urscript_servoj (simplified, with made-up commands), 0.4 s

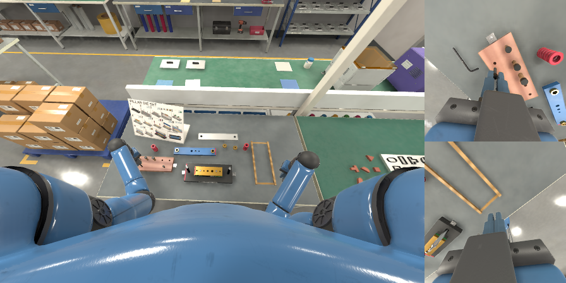R joints 35 -9 121 0 -111 0, 317 -382 178, 1 0 -100, -57 -82 0, 5. L joints 36 10 85 0 -95 11, 421 463 100, 0 1 -100, 73 -69 0, 10. Torso joints 839. Base. Head 0 60. Camera 97 1 928, 50 0 -87, 0 -100 0
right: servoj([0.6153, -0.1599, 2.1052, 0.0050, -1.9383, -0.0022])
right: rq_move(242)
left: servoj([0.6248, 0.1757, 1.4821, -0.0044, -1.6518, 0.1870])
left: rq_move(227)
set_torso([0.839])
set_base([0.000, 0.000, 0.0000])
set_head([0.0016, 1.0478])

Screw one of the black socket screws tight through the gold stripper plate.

right: servoj([0.6163, -0.1600, 2.1055, 0.0055, -1.9384, -0.0030])
right: rq_move(235)
left: servoj([0.5115, -0.0264, 1.8037, -0.0015, -1.7744, 0.6524])
left: rq_move(255)
set_base([0.000, 0.000, 0.0001])
